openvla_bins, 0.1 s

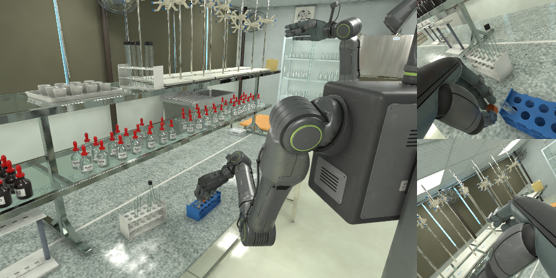R 356 -478 1167, -93 11 34, 23 -54 81, 114, tips 18 -13 147, 25 124 148, 5 125 149, -15 125 145, -33 123 122. L -19 267 1209, -20 86 47, 95 6 30, 9, tips 18 -41 148, 28 -68 149, 7 -68 149, -12 -49 72, -26 -48 65. Camera 793, 2 -94 -33

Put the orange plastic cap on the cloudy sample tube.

128 128 128 128 128 128 255 128 128 128 128 128 128 128 128 128 128 128 128 128 128 128 124 128 132 129 129 125 0 128 128 128 128 128 128 128 128 128 128 128 128 128 128 128
